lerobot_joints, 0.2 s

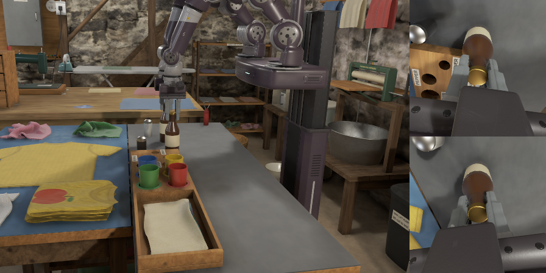R joints -11 43 21 97 -1 20 101, 443 -113 152, 0 0 -100, -100 -1 0, 26. L joints -18 36 35 85 0 24 -72, 439 68 153, 0 0 -100, -100 0 0, 27. Torso joints 840. Base. Camera 609 1462 486, -20 -94 -28, -98 20 3
{"right_j1.pos": -11.4, "right_j2.pos": 42.8, "right_j3.pos": 20.7, "right_j4.pos": 96.9, "right_j5.pos": -0.6, "right_j6.pos": 19.5, "right_j7.pos": 101.1, "right_grip.pos": 28, "left_j1.pos": -17.8, "left_j2.pos": 36.2, "left_j3.pos": 34.8, "left_j4.pos": 85.3, "left_j5.pos": -0.3, "left_j6.pos": 23.8, "left_j7.pos": -71.8, "left_grip.pos": 28, "t1.pos": 840.4, "forward.pos": 0.0, "left.pos": 0.0, "turn_left.pos": 0.0}

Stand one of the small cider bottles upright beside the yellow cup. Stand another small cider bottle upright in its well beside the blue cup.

{"right_j1.pos": -11.5, "right_j2.pos": 40.9, "right_j3.pos": 20.5, "right_j4.pos": 98.1, "right_j5.pos": -0.9, "right_j6.pos": 20.2, "right_j7.pos": 101.5, "right_grip.pos": 21, "left_j1.pos": -17.7, "left_j2.pos": 34.6, "left_j3.pos": 34.4, "left_j4.pos": 86.2, "left_j5.pos": 0.0, "left_j6.pos": 24.8, "left_j7.pos": -72.2, "left_grip.pos": 22, "t1.pos": 840.5, "forward.pos": 0.0, "left.pos": 0.0, "turn_left.pos": 0.0}
